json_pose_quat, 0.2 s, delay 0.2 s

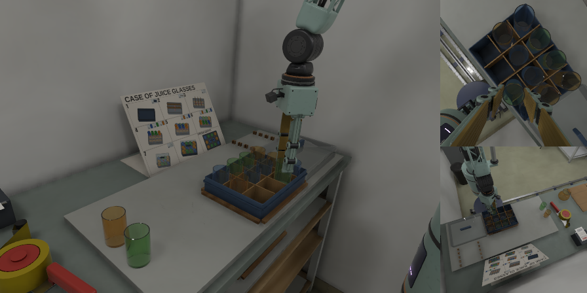R 537 25 974, -1 0 -100, 71 -71 -1, 52. Camera 202 780 1363, 57 -72 -40, -77 -64 5
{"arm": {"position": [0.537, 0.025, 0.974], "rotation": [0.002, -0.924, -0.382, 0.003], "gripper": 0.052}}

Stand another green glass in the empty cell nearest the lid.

{"arm": {"position": [0.537, 0.025, 0.949], "rotation": [0.001, -0.924, -0.382, -0.001], "gripper": 0.042}}
